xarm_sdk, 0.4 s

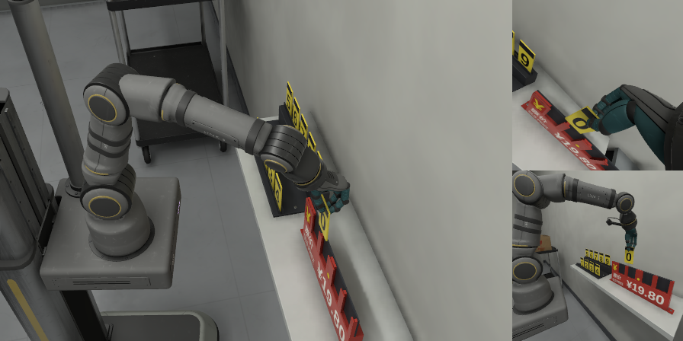R 503 -91 236, -4 -1 -100, 97 24 -4, 0, tips 13 31 104, 17 44 103, 4 44 103. Base. Camera 356 -789 1057, 1 70 -72, 100 -2 0
arm.set_servo_cartesian([503.1, -90.8, 235.7, -177.4, -0.2, 103.6])
arm.set_gripper_position(0)
arm.move_thumb(12.8, 31.4, 104.1)
arm.move_index(17.4, 44.2, 103.4)
arm.move_middle(4.2, 43.8, 102.9)
base.move(0.0, 0.0, 0.0)

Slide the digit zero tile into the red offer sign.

arm.set_servo_cartesian([535.9, -213.0, 236.7, -177.4, -0.1, 103.7])
arm.move_thumb(12.1, 37.8, 101.8)
arm.move_index(16.9, 40.9, 101.8)
arm.move_middle(4.2, 40.6, 101.2)
base.move(-0.1, 0.0, 0.0)
